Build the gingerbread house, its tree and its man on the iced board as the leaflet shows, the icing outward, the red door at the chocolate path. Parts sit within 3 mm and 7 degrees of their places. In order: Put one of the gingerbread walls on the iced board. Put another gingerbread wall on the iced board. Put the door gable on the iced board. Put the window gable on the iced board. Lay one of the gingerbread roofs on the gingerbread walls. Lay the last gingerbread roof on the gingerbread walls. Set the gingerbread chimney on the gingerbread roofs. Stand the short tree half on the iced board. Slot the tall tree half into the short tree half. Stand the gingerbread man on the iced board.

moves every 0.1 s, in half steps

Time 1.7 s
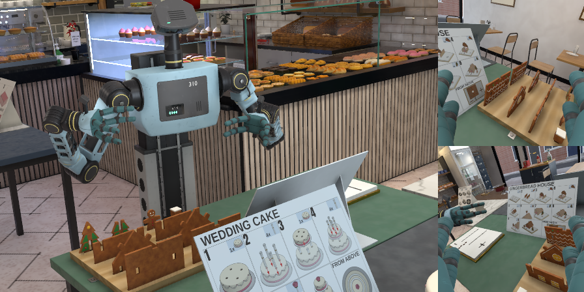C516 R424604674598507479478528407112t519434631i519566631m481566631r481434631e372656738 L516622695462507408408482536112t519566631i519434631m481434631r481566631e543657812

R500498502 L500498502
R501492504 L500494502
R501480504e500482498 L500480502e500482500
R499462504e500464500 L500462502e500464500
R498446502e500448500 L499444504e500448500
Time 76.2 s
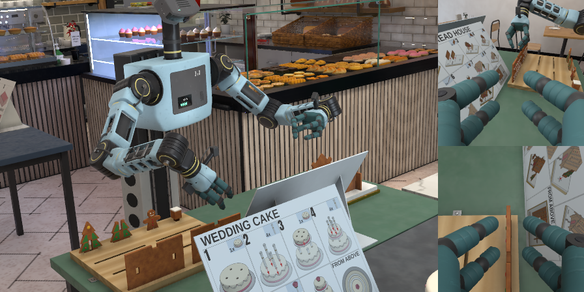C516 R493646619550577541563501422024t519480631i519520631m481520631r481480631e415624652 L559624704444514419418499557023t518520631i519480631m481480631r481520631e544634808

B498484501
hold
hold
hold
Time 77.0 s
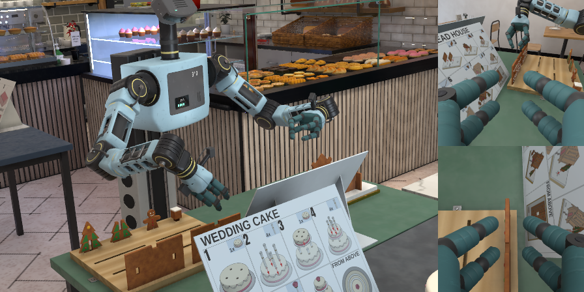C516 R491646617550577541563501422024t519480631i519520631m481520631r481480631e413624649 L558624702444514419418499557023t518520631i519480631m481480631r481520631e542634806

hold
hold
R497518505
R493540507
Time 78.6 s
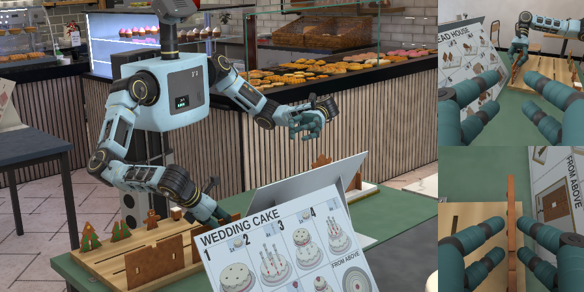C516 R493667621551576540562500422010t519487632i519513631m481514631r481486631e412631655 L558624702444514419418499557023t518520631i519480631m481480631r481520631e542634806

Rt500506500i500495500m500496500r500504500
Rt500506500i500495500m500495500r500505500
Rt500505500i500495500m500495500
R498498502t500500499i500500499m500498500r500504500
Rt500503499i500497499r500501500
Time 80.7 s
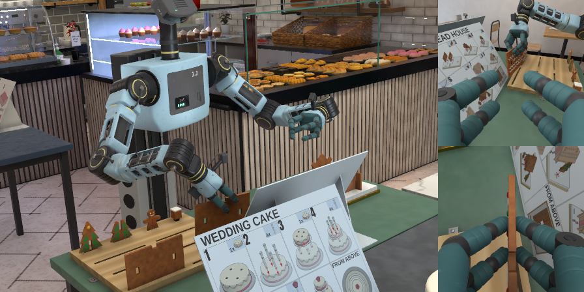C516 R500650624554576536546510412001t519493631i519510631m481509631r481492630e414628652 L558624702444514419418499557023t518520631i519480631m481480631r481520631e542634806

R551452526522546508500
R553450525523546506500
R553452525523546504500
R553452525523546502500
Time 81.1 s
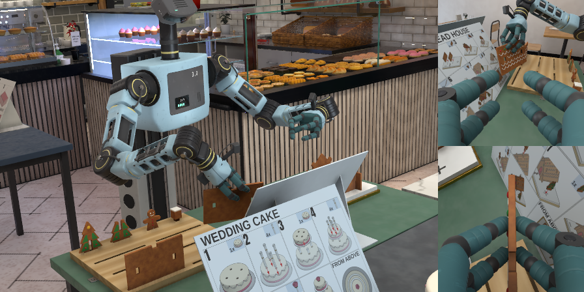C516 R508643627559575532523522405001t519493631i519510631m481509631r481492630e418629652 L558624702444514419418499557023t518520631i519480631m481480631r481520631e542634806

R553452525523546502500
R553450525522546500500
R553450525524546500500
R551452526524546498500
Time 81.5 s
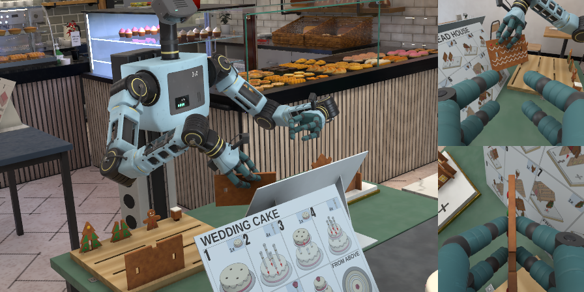C516 R516636631565572525499534406001t519493631i519510631m481509631r481492630e422630653 L558624702444514419418499557023t518520631i519480631m481480631r481520631e542634806

R551452526524546496500
R551452526524546496500
R553450525523548494500
R553450527523546492500
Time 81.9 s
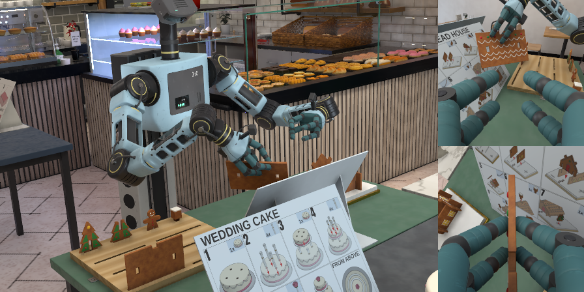C516 R525629634571568517477545414001t519493631i519510631m481509631r481492630e427632654 L558624702444514419418499557023t518520631i519480631m481480631r481520631e542634806

R553452525521546492500
R553452527521546490500
R553454525521546490500
R551452526520548486500
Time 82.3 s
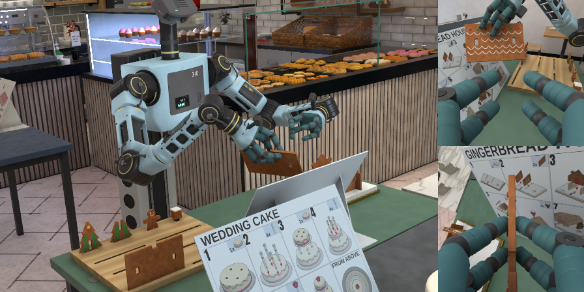C516 R533622638577564506459556427001t519493631i519510631m481509631r481492630e434633656 L558624702444514419418499557023t518520631i519480631m481480631r481520631e542634806

R551452526520546486500
R551452526518546485500
R549454526518544485500
R543460523514538485500
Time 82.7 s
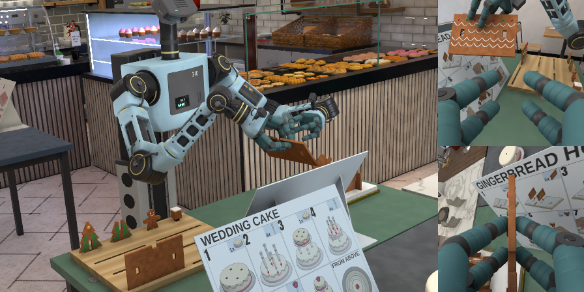C516 R542615641581558493448565445001t519493631i519510631m481509631r481492630e442633659 L558624702444514419418499557023t518520631i519480631m481480631r481520631e542634806

R534468519510530488500
hold
R509488507503510495500
hold
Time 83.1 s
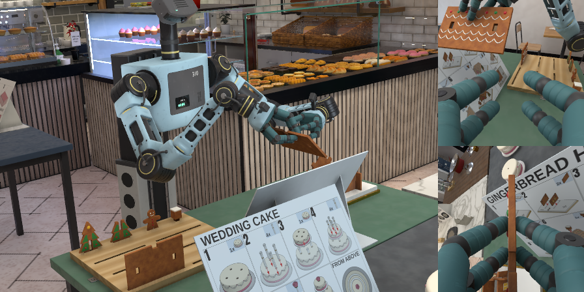C516 R546611643582555485445570455001t519493631i519510631m481509631r481492630e447634661 L558624703444514419418499557023t518520631i519480631m481480631r481520631e542634806

hold
hold
hold
B500502500
B500508500
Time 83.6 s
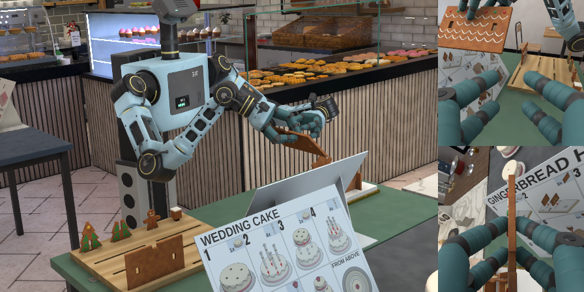C516 R547611643582554484445571456001t519493631i519510631m481509631r481492630e447634661 L558624703444514419418499557023t518520631i519480631m481480631r481520631e542634806

B499517500
B498527499
R502496510 B498536499
B498544499
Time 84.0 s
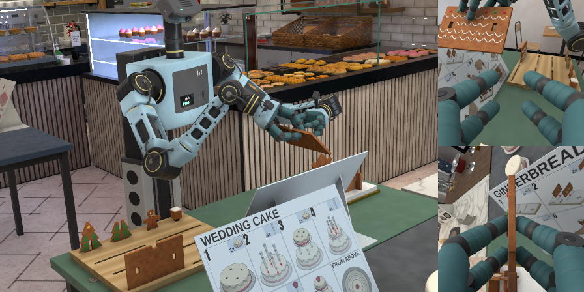C516 R551611651582554484445571456001t519493631i519510631m481509631r481492630e452634670 L563624710443514419418499557023t518520631i519480631m481480631r481520631e547634814

B497551500
B497557500
B497562499
B497566499
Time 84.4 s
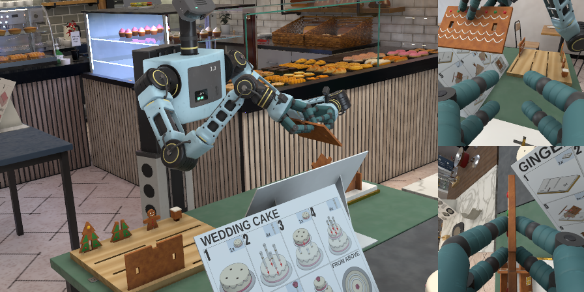C516 R563611670582554484445571456001t519493631i519510631m481509631r481492630e464634689 L575624730443514419418499557023t518520631i519480631m481480631r481520631e559634833

B496569499
B496571499
B496571499
B496569499
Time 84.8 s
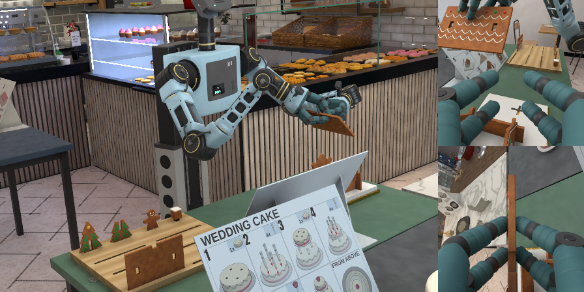C516 R578610695582554484445571456001t519493631i519510631m481509631r481492630e479634713 L590624754443514419418499557023t518520631i519480631m481480631r481520631e575634857

Rt500514493r500519490 B497566499
B497563499
B497558500
B497552500
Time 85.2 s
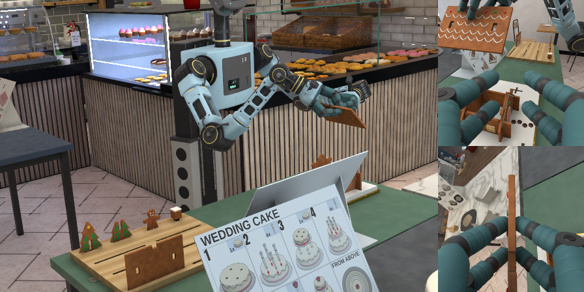C516 R592611717582555483444571456001t519492631i519510631m481509631r481492630e493634736 L604624776443514419418499558023t518520631i519480631m481480631r481520631e589634879

B497545500
B498538499
B498529499
B499520499
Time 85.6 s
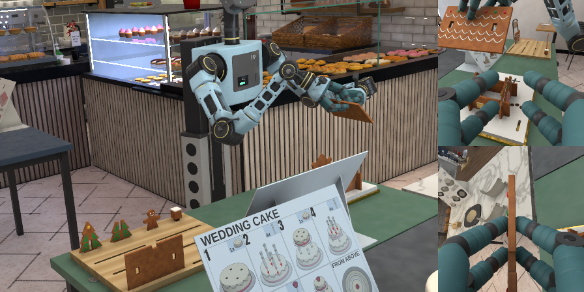C516 R601610731582554483444571456001t519492631i519510631m481509631r481492630e501634749 L613624790443514419418499558023t518520631i519480631m481480631r481520631e598634893

B500510500
hold
hold
hold
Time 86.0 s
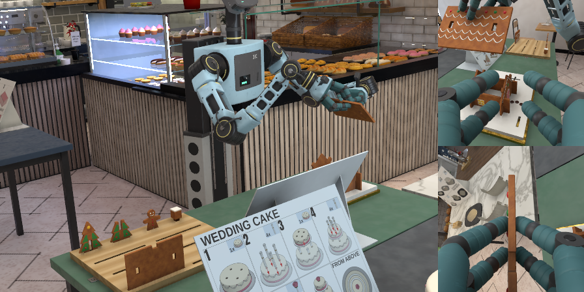C516 R602611732582555483444571456001t519492631i519510631m481509631r481492630e503634751 L614624791443514419418499558023t518520631i519480631m481480631r481520631e599634895

hold
hold
hold
hold
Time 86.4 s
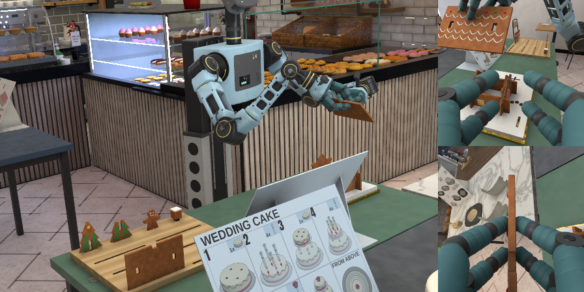C516 R602610732582554483444571456001t519492631i519510631m481509631r481492630e503634751 L614624792443514419418499558023t518520631i519480631m481480631r481520631e599634895

hold
R498524502
R499550504
R499580508
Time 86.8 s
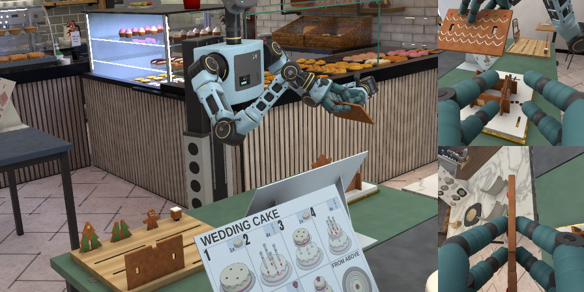C516 R602613732582554483444571456001t519492631i519510631m481509631r481492630e502635752 L614624791443514419418499558023t518520631i519480631m481480631r481520631e599634895

R499598508498500500500
R499608508
R499614508e453536533
R497614509e455532532
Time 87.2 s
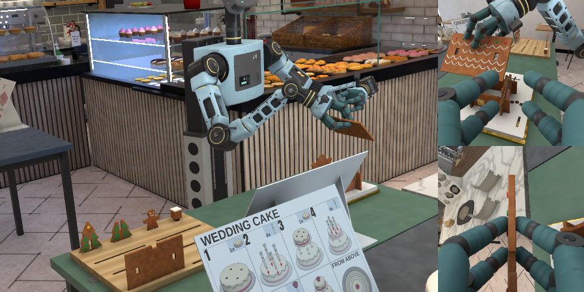C516 R603629733582554483444570456001t519492631i519510631m481509631r481492630e495641757 L614624791443514419418499558023t518520631i519480631m481480631r481520631e599634895

R497614509e456528530
R493610505498500500500e460524529
R490600500e464520525
R482582491e465514518
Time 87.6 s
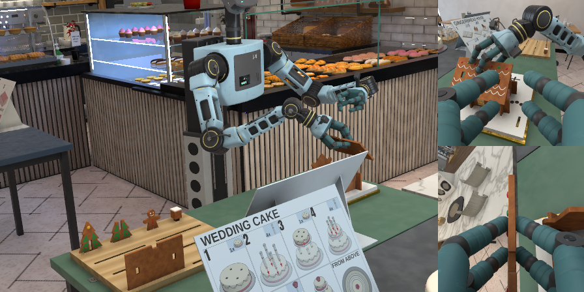C516 R602646734582554483444570455001t519492631i519510631m481509631r481492630e488645762 L614624791443514419418499558023t518520631i519480631m481480631r481520631e599634895

R478562488e467508510
R480540487500502500500
hold
hold
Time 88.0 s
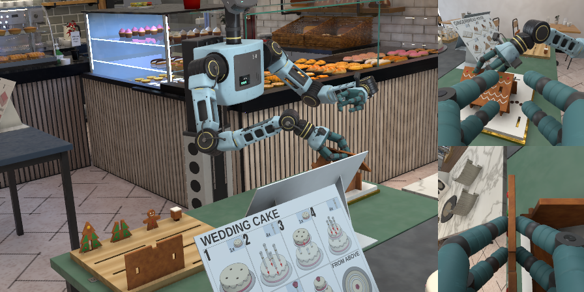C516 R600654732582554482444570455001t519492631i519510631m481509631r481492630e484646763 L614624791443514419418499558023t518520631i519480631m481480631r481520631e599633895

hold
hold
hold
R494500501
R492504499
